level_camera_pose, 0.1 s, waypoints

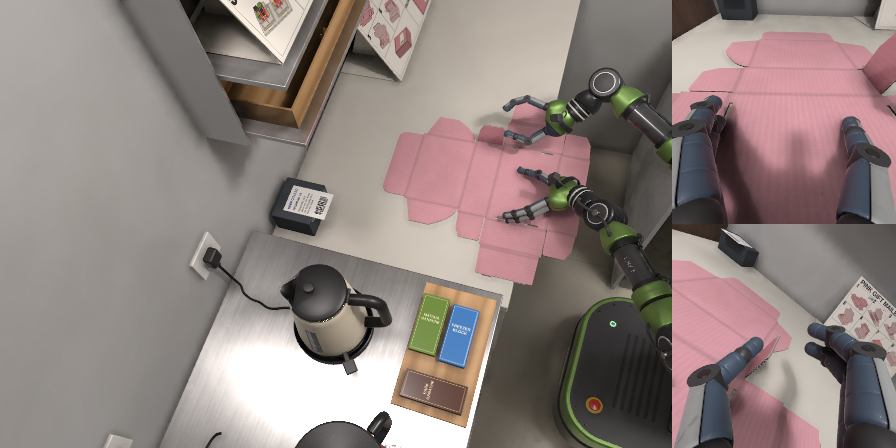R 245 1282 913, -97 18 18, 2 -64 77, 47, tips 0 -32 146, 12 34 147, -12 30 147. L 248 1368 748, -87 40 29, 35 6 94, 126, tips 0 75 145, 12 -74 147, -12 -74 146. Base. Camera 1386, -14 88 45, 99 16 0
R561821478403518518502436577047t500500500i500500500m500500500 L562842437413540529535506594126t500500500i500500500m500500500 B500500500

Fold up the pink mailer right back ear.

R557825479412538528517471594036t500505500i500491500m500495500 L562845436414542529535508593126t500505498m500504503 B499500500
